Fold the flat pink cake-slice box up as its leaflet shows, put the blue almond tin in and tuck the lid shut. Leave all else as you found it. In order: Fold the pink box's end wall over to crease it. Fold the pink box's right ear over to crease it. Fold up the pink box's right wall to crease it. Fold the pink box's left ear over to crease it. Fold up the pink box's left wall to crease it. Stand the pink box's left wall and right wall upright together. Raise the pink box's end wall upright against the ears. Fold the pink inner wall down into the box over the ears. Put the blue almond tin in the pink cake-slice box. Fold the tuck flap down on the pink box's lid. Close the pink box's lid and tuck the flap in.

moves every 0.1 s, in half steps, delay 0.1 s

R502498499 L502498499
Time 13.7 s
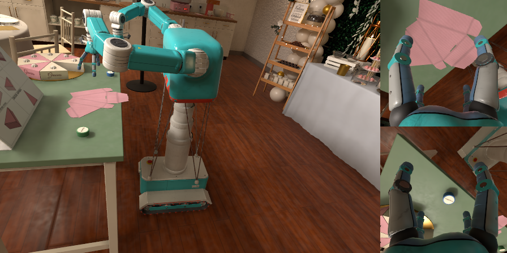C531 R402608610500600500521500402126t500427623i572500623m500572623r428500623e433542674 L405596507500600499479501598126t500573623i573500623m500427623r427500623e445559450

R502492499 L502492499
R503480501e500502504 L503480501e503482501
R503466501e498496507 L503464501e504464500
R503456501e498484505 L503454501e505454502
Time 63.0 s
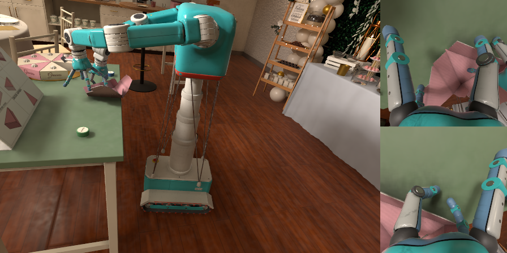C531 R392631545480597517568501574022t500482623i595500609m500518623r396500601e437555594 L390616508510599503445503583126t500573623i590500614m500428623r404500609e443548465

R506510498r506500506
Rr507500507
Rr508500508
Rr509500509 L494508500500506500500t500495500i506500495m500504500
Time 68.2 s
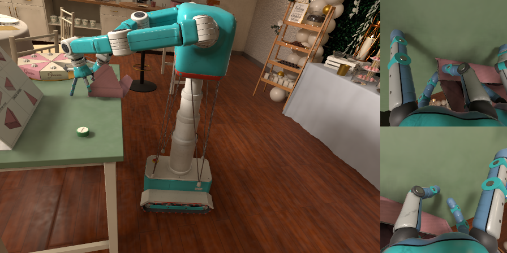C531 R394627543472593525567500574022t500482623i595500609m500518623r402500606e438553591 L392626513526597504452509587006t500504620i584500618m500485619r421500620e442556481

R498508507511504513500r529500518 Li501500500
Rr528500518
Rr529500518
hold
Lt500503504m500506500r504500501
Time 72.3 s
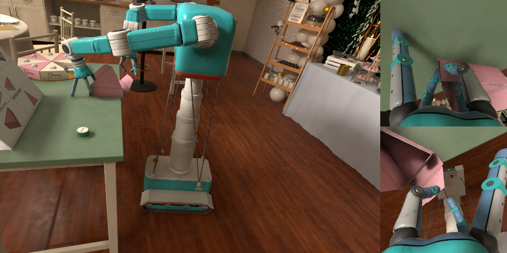C531 R434608551496600498580505559022t500482623i595500609m500518623r404500609e429544623 L392627513526596504452509587009t500509624i583500619m500487626r484500623e442556481

R548530492492502507500
R528538489491502510500
R514530492493500509500
R505514496
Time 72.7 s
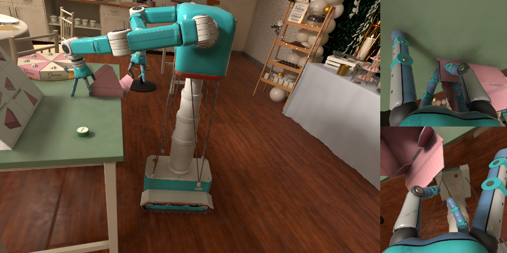C531 R443616549489599493580513558022t500482623i595500609m500518623r404500609e429549622 L392627513526596504452509587009t500509624i583500619m500487626r484500623e442556481

hold
hold
hold
R488498492495500508500
R476500482488500518500
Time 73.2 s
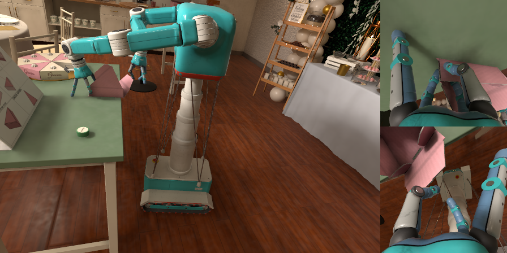C531 R443617549488599492580514558022t500482623i595500609m500518623r404500609e430551621 L392627513526596504452509587009t500509624i583500619m500487626r484500623e442556481

R469502476483500524500
R465506475483500524500t500497501 Lt500497499r499500500
R462512474485500521500t500494502 Lt500495499
R461518472488500518500t500491504 Lt500493498
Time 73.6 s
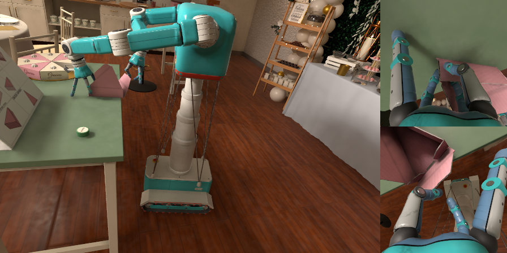C531 R437616544473594480576533555015t500489620i595500609m500518623r404500609e430551622 L392626513526597504452510587009t500509624i583500619m500486627r484500623e442556481

R464510473492500514500t500494502 Lt500492497
R471500479495500508500t500499500 Lt500492496
R475500480496500506500t500501499 Lt500493495
R476504482t500502499
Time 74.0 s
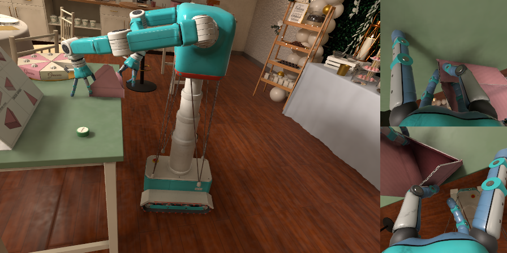C531 R429618538464590474572544553024t500480624i595500609m500518623r404500609e431554620 L392627513526596504452509587008t500506624i583500619m500485627r483500623e442556481

R477506485501500497500t500500501
R482504488
R489504494t500494504
Rt500491505
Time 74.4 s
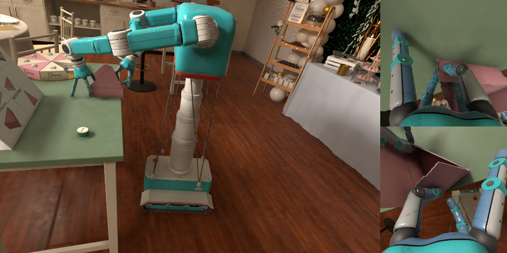C531 R425619535464590474572545553015t500489620i595500609m500518623r404500609e431554618 L392627512526596504452510587007t500505622i583500619m500485627r483500623e442556481

Rt500489505
Rt500489505
Rt500488505
Rt500487505
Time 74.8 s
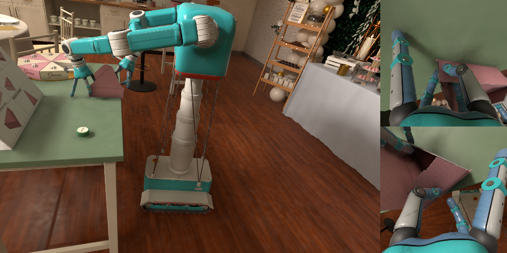C531 R424620534464590474572544553017t500487621i595500609m500518623r404500609e431554618 L392627512526596504452510587008t500505622i583500619m500484627r483500623e442556481

hold
hold
hold
hold
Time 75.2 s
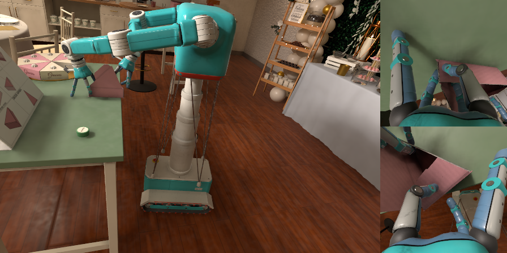C531 R424620534464589474572545553027t500478625i595500609m500518623r404500609e431554618 L392627512526596504452510587007t500505622i583500619m500484627r483500623e442556481

Rt500499500
R499500498501500497500t500500499
R495504493506500493500t500501499
R494508490509500490500t500502500
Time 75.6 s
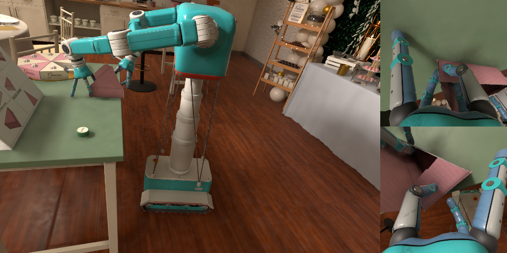C531 R424620534465590474573544553027t500478625i595500609m500518623r404500609e431554618 L392627512526596504452510587007t500505622i583500619m500484627r483500623e442556481

R496510491512498482500
R500510494517498476500t500501500
R501512497518500476500t500501500
R503514501515500479500
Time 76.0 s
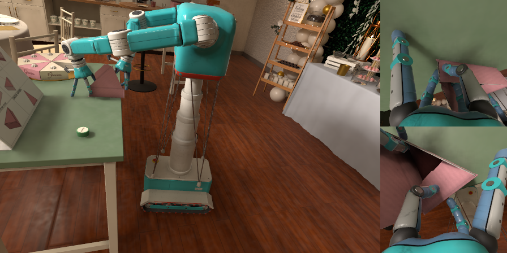C531 R423622533476595482577530557024t500480624i595500609m500518623r404500609e431554612 L392627513526596504452510587007t500505622i583500619m500484627r483500623e442556481

R503516501509500486500t500501499
R503516501505500492500
R505518502t500501500
R505520502
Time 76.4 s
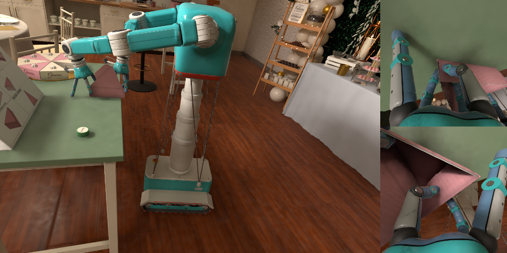C531 R423625533487599490579516558023t500482623i595500609m500518623r404500609e432555608 L392627513526596504452510587007t500505622i583500619m500484627r483500623e442556481

R505520502
R503516501t500502500
Rt500503499
R503502501
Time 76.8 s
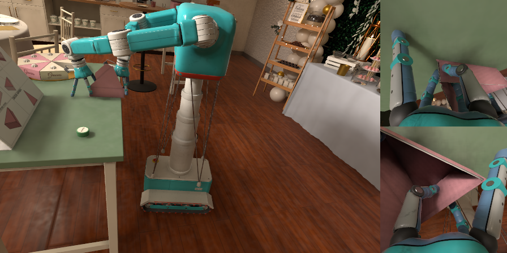C531 R423629533487599491580516559024t500481624i595500609m500518623r404500609e433557608 L392627513526596504452509587007t500505622i583500619m500485627r482500624e442556481

Rt500503499
hold
hold
Ri501500499m500496500
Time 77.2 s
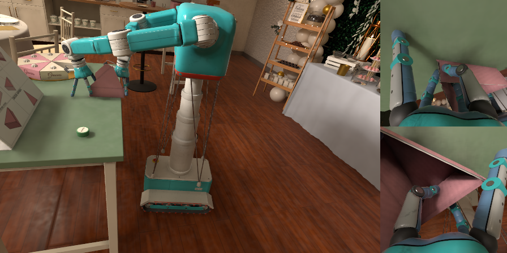C531 R423630533487599491580516559022t500482623i595500609m500518623r404500609e433557608 L392627513526596504452509587007t500505622i583500619m500485627r482500624e442556481

Rt500501499
Rm500495500
Rm500495500
Rt500501500m500495500
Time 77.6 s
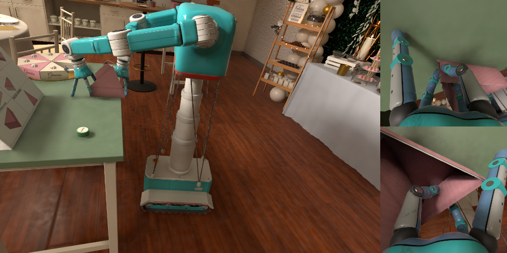C531 R423630533487599491580516559019t500482623i595500610m500514623r404500609e433557608 L392627513526596504452509587006t500504622i583500619m500485627r482500624e442556481

Rt500500501m500495500
Rt500501499m500498499
Rt500514493i499500500m500482489r502500502
Rt500525484i497500502m500470475r505500504
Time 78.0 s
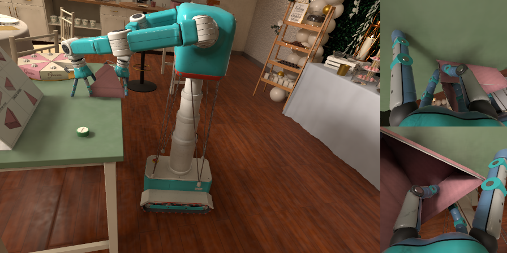C531 R423630533487599491580516559016t500481623i595500610m500511623r404500609e433557608 L392627513526596504452509587006t500504622i583500619m500485627r482500624e442556481

Rt500529480i495500504m500464466r505500504
R502498499499500503500t500527481i494500505r505500504
R502498499495500508500i493500505r505500504
R503498501492500512500t500525482i493500505r505500504
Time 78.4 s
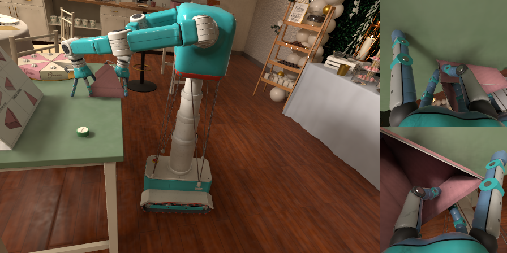C531 R423630533486598490579517558009t500486621i592500612m500509622r409500613e433557608 L392627513526596504452510587006t500504622i583500619m500485627r482500624e442556481

R501496502489500515500r506500504
R503496501489500515500t500523483i494500504
R503496501489500515500t500520485i494500504m500468470r506500504
R502496499489500515500i494500503r506500503 Lt500505503r503500499
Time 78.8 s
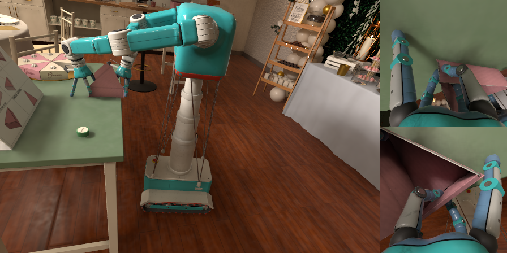C531 R424630533476596483577529557001t500490619i585500617m500504620r415500617e433558611 L392627512526596504452510587006t500504621i583500619m500485627r482500624e442556481

R502496499491500514500t500520485i495500503r506500503 Lt500508504r504500499
R500496500492500512500i496500502m500470472r505500503e498498507 Lt500509505r505500498
R499496498493500509500t500521484i496500502r505500502 Lr501500499
R499494498494500507500 Lt500498500m500505498r499500500
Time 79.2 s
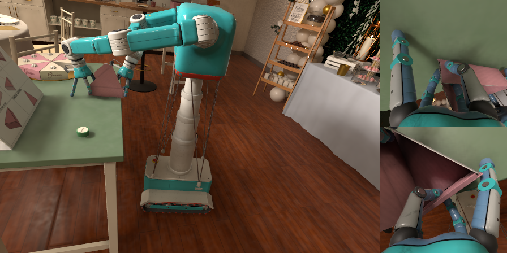C531 R424630534468592477574539555001t500489620i580500620m500504619r421500620e433558614 L392627513526596504452510587012t500513626i583500619m500488626r486500622e442556481

Lt500491496r498500501
R500496500498500505500i497500501
Lt500492495
Lt500489493r499500500
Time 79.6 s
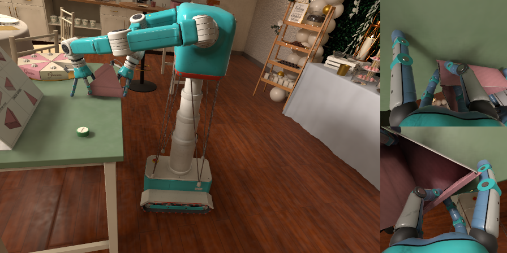C531 R424630534466591476573542553002t500489620i576500622m500504619r425500622e432559615 L392627513526596504452509587011t500511625i583500619m500487626r484500623e442556481

Lt500487491
Lt500486490
R502496499500498500500t500520486m500474477 Lt500486491
R501496497504498494500t500516489m500478483 Lt500489495
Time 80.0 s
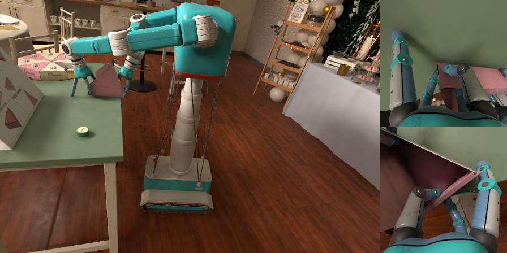C531 R424630533466591476573542554001t500489620i575500622m500504619r425500622e432559615 L392627513526596504452510587008t500505621i583500619m500483627r483500623e442556481

R499496498509500486500t500513492m500482487
R497496499512500482500t500511493m500485490
R497498499512500482500t500509495m500487492 Lt500505503
R499498498512500482500t500508495m500489493 Lt500508504r501500500
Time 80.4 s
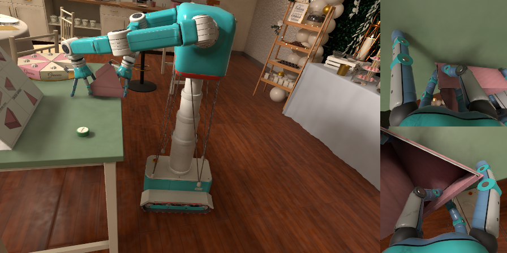C531 R424630533476595482577530557001t500489620i575500622m500504620r425500621e432557612 L392627513526596504452510587008t500504622i583500619m500482628r483500623e442556482

R499498498511502483500t500507496m500490494 Lt500509504r502500500
R499498498506500489500m500491495 Lr501500500
Rt500507496m500492495 Lt500499499
R504498499m500493496 Lt500492496
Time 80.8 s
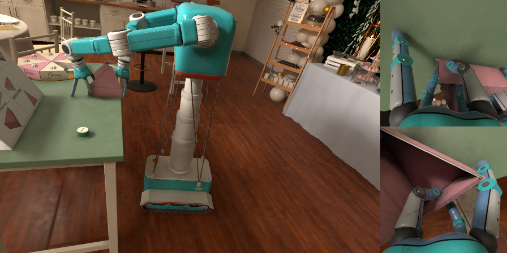C531 R423630533484598488579519558002t500488621i576500622m500503620r425500621e433556609 L392627512526596504452510587014t500514626i583500619m500486627r484500623e442556481

hold
Rm500494496 Lt500496499i501500499m500505498
Lt500501500i501500500m500502499
Rm500493496 Lt500503501m500500499
Lt500504500i501500499m500499499
Lt500505500m500498499
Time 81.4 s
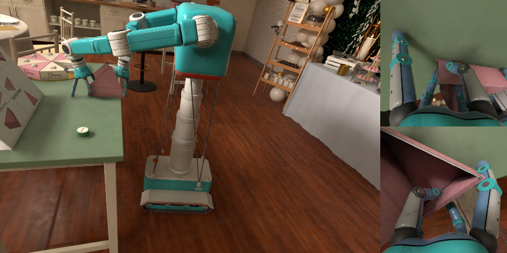C531 R423630533484598488579519558002t500488621i576500622m500504620r425500621e433556609 L392627513526596504452510587015t500512625i583500619m500484627r484500623e442556481

Lt500505500m500497499r495500502
Lt500507499i507500496m500494497r468500505
Lt500504498i510500493m500496496r447500501
Rm500494497 Lt500501499i510500493m500499498r446500494
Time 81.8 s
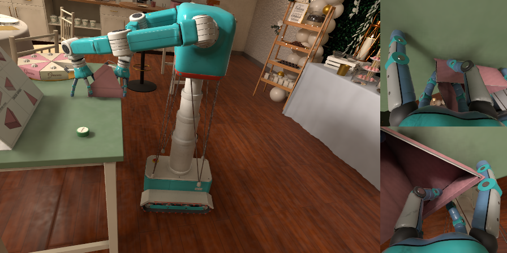C531 R423630533485598488579519558002t500488621i576500622m500504620r425500621e433556609 L392627513526596504452509587025t500518625i584500618m500480626r475500626e442556481

Lt500499499i507500494m500502499r460500489
Rt500508496 Li504500496r471500486
Li503500497r485500492
L502494499r489500492
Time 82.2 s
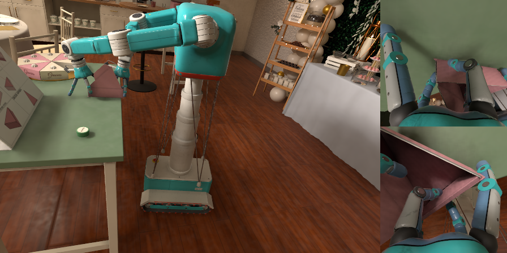C531 R423630533485598488579519558002t500488621i576500622m500504620r425500621e433556609 L392627513526596504452509587026t500519623i593500612m500480623r418500619e442556481

Rm500493496 L502484499m500501500r492500493
L503470501r493500494
L503462501m500501500r495500496
L500458500499500503500
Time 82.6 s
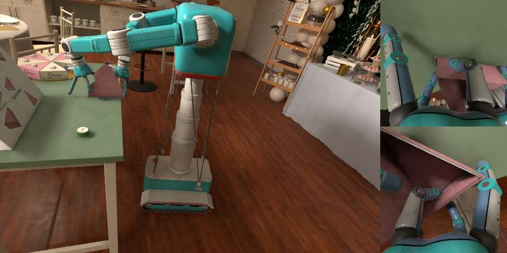C531 R423630533485598488579519558002t500488621i576500622m500504620r425500621e433556609 L392624513526596504452510587025t500519623i592500612m500480623r407500610e441554480

L496452495499500509500
R502498499500502500500m500494497 L489442489498498516500
R499498498501508502500 L485428482499498524500
R496498500501514502500 L483420483497498527500
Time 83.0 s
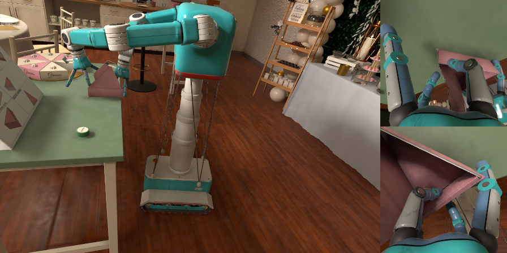C531 R423630533485598488579519558002t500488621i576500622m500504620r424500621e433556609 L391614511520598503451508587025t500519623i592500612m500481623r404500608e441548473

R494498500502516499500m500493496 L485412484497498525500
R494498500502518499500t500509496 L490408487497496520500
R495498498500518500500 L496404484498490511500
R494498496500518500500 L506410483500480504500
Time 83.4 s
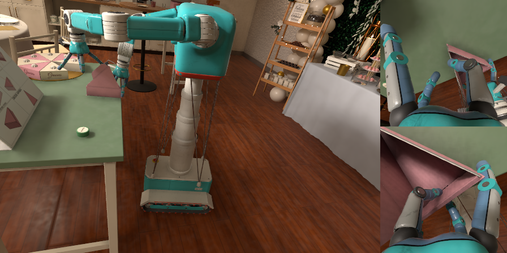C531 R422630533483598491585519549002t500488621i576500622m500504621r424500621e433557607 L387596508501600501449500586025t500519623i592500612m500481623r404500608e442537462

R495498498500518500500 L515432483504462505500
R495498498500518500500t500509495 L524458484507446508500
R495500498500518500500 L528478485508436510500
R496500500502516499500 L531488486509430512500
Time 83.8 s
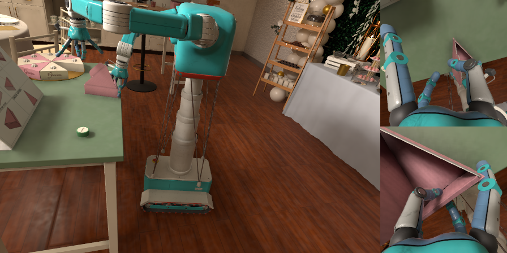C531 R420630532482598492591519537002t500488621i576500622m500504621r424500621e434558606 L390582504496600502428495569025t500519623i592500612m500481623r404500608e445530454

R498498501 L533492485509428512500
L533492485509428512500
L529492487509432512500
L526492490508442510500
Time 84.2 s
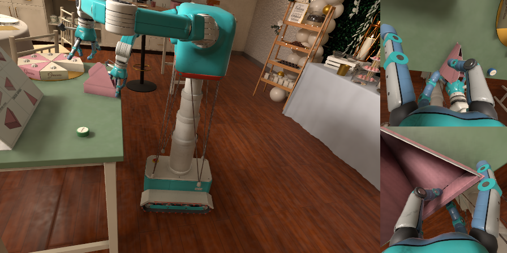C531 R420630532482598494593519530002t500489621i576500622m500504621r424500621e434558605 L396580501484599504404484524025t500519623i592500612m500481623r404500608e451528444

L515494494506466504500
L506496498503488501500
hold
hold
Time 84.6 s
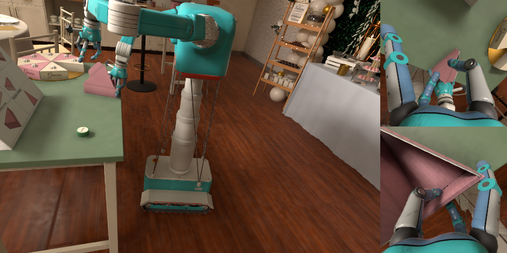C531 R420630532482598494593519530002t500489621i576500622m500504621r424500621e434558605 L399580500479598502402479496025t500519623i592500612m500481623r404500608e453528440

Rt500506497m500496498 L507500495511480506500
Rt500502499m500499499 L513502489524456512500
Rt500499500m500501500 L517504483532444516500
Rt500498500m500502500 L518504485535442519500
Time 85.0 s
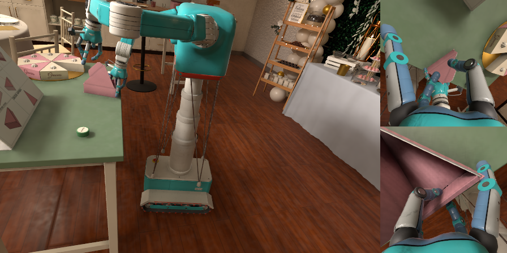C531 R420630532482598494593519530003t500488621i576500622m500504621r424500621e434558605 L400580499474596507405475479025t500519623i592500612m500481623r404500608e456529437

R503488501t500497500m500504500 L518504485535440519500
R503476501t500496500i501500499m500506501r499500499 L518504485535440519500
R503466501t500490501i508500495m500513502r490500495 L518504485535440519500
R503462503t500492501i515500492m500513502r484500491 L518504486537440518500
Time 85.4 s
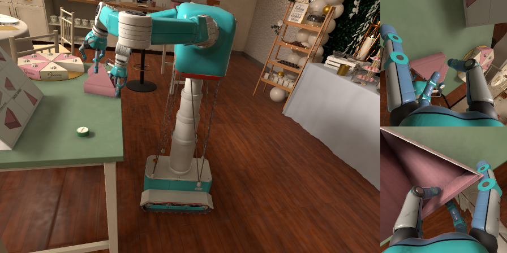C531 R420628532482598494593519530010t500484622i576500622m500508621r424500621e434557605 L403582496455588515428474435025t500519623i592500612m500481623r404500608e466533427

R504456505t500497501i513500492r487500492 L518504486537440518500
R503452507i509500494m500506501r491500494 L518504485534440517500
R502452510i507500494r493500495 L516504487532442516500e517534489
R504458509r495500496 L515504490529450514500e513540495
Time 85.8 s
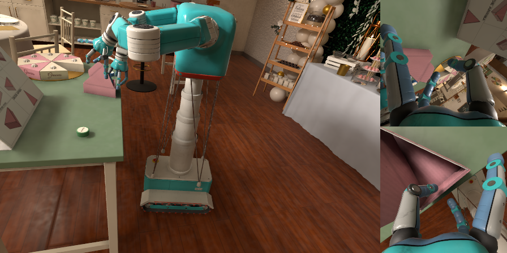C531 R420620533482598494593519530029t500478623i590500614m500520623r409500613e432552607 L406583492437577512467488406025t500519623i592500612m500481623r404500609e473540422

R502474506i504500497 L509502495519470510500e508534499
L505500496506488504500
R502496499i502500499r497500497
Rr498500498
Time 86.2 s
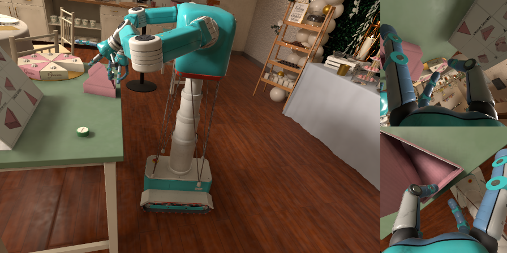C531 R420614535482598494593519530030t500478623i596500609m500521623r406500611e431549609 L408583491429570507491500400025t500519623i592500612m500481623r404500609e475546421

hold
hold
Rt500481500i502500498m500511500r503500502
Rt500472502i502500497m500515502r509500507
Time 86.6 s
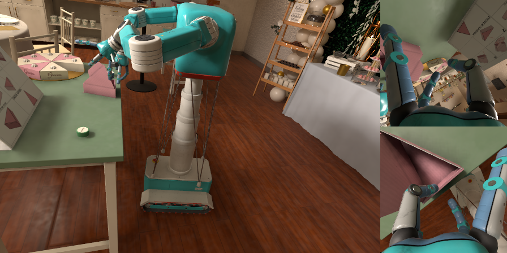C531 R421614535482598494593519530031t500477623i597500608m500522623r407500612e431549609 L408583491429570506491500400025t500519623i592500612m500481623r404500609e475546421

Rt500471501m500516502r507500505
Rt500471497i503500497m500516501
Rt500472493i504500496m500514500
Rt500474491m500514499
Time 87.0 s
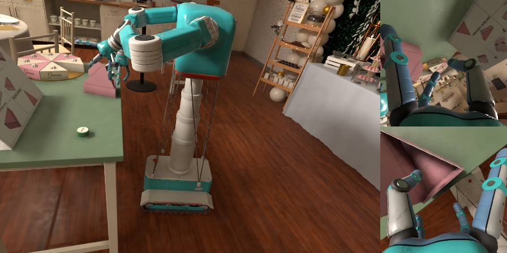C531 R421614535482598494593519530088t500439623i597500607m500540625r418500619e431549609 L408583491429570506491500400025t500519623i592500612m500481623r404500609e475546421

Rt500481492i501500498m500512498
Rt500487494
Rt500491496i501500498
Rt500493497i503500497
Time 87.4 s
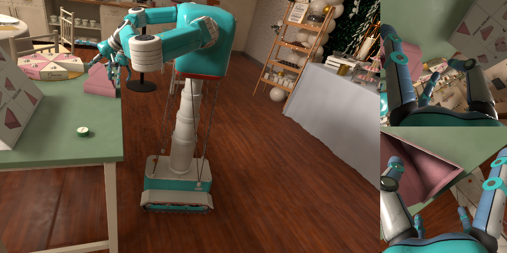C531 R421614535482598494593519530125t500415614i597500608m500553623r419500620e431549609 L408583491429570506491500400025t500519623i592500612m500481623r404500609e475546421

Rt500493496i504500496
Rt500493496
R500496506t500494495i502500498
R494492534t500495495
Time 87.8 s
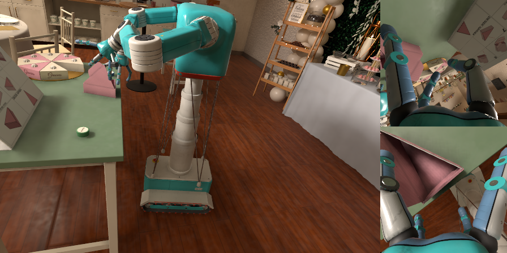C531 R421614535482598494593519530126t500405609i599500605m500554623r419500620e431549609 L408583491429570506491500400025t500519623i592500612m500481623r404500609e475546421

R485488566498502501500
R480488583498506501500i499500500
R481490584497514499500
R481494574496534495500i499500501
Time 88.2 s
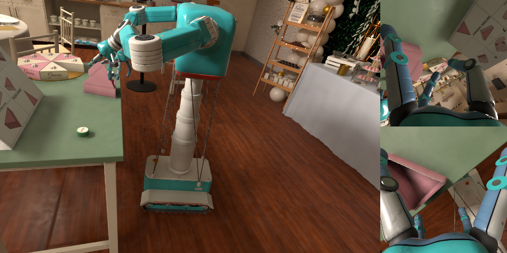C531 R417612549482598494594519527126t500402606i599500606m500555623r419500620e429548621 L408583491429570506491500400025t500519623i592500612m500481623r404500609e475546421

R481498563493550494500
R481502557493558492500
R481502557493560492500
R481502557491562493500
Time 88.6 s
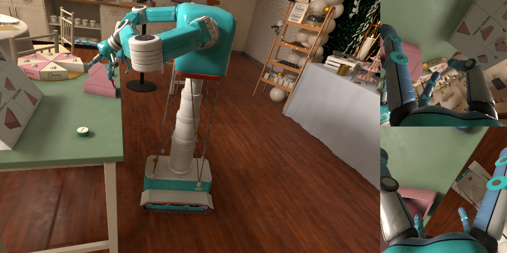C531 R413613562485599495598515490126t500402606i599500606m500555623r419500620e430549635 L408583491429570506491500400025t500519623i592500612m500481623r404500609e475546421

R483502556491562493500e512508547
R483504556491560493500e513506544
R482502554491560493500e515508545
R483502556491562493500e517510545
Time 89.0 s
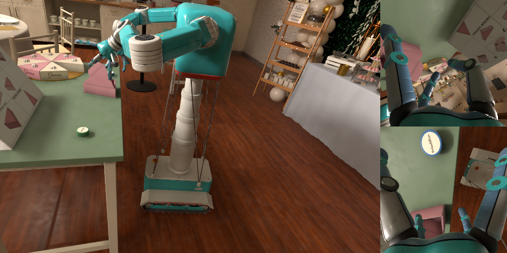C531 R408614574488599494584507446126t500402606i599500606m500555623r418500620e432551645 L408583491429570506491500400025t500519623i592500612m500481623r404500609e475546421

R481502557491562493500e517506545
R481502557491560493500
R483502556493560492500
R482502554493560492500
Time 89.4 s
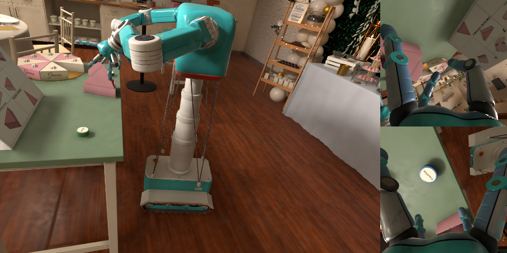C531 R404615586491599492551498414126t500402606i599500606m500555623r418500620e436552655 L408583491429570506491500400025t500519623i592500612m500481623r404500609e475546421

R483506551492556495500
R488516541494544496500
R493524526497528497500
R498518511
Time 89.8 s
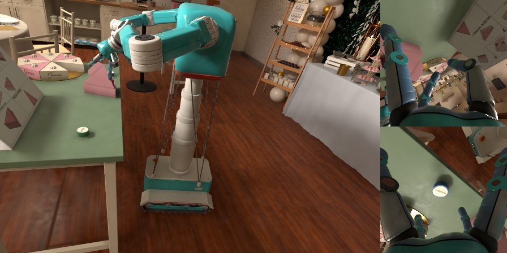C531 R401618596492599491516492402126t500402606i599500606m500555623r418500620e441554663 L408583491429570506491500400025t500519623i592500612m500481623r404500609e475546421

R499504503500504500500
R500498500500500500500
hold
hold
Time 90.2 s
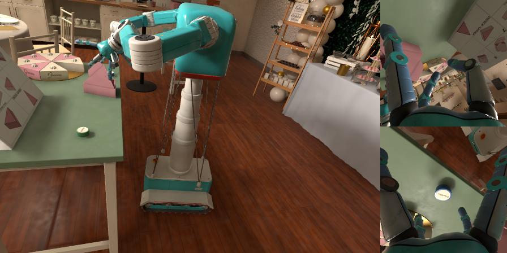C531 R400619597493599490513492401126t500402606i599500606m500555623r418500619e441555663 L408583491429570506491500400025t500519623i592500612m500481623r404500609e475546421

R499510496
R493524494
R493532494
R497530497
